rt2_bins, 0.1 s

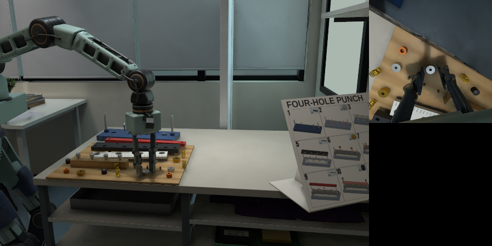R 624 -299 35, 0 0 -100, -85 -53 0, 35. Base. Camera 684 -1317 439, 6 97 -25, 100 -7 -2

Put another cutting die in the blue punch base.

0 128 128 128 128 128 128 255 128 128 128
